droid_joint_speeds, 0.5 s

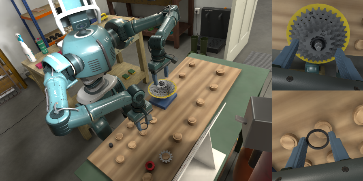R joints 87 34 -95 104 -94 83 -101, 439 -112 59, 1 1 -100, -15 -99 -1, 42. L joints 105 39 -97 115 -80 87 -113, 396 122 162, 2 0 -100, -14 -99 0, 71. Torso joints 442. Base. Camera 868 -501 774, -56 51 -65, 76 62 -17

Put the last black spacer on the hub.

[0.22, -0.54, 0.14, -0.19, 0.25, 0.19, 0.33, 0.68, 0.07, 0.47, -0.03, 0.08, 0.03, 0.11, -0.38, 0.35, 0.000, 0.000, 0.000, 0.000]
